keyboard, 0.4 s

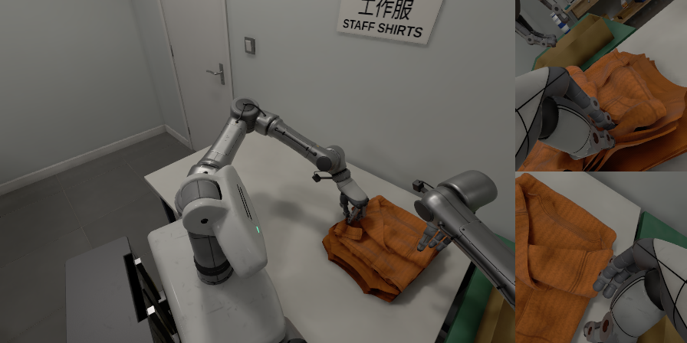R 458 604 418, -28 94 -18, 80 33 49, 40, tips 14 22 134, 25 79 136, 7 79 135, -12 80 131. L 320 701 593, 8 99 -11, -62 13 78, 0, tips 17 -41 135, 26 -56 136, 3 -56 136, -11 -52 132. Base. Camera 792, -1 63 78, 100 2 0

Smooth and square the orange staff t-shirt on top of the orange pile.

R> x1 L> a3 f10 w1 i1 j1
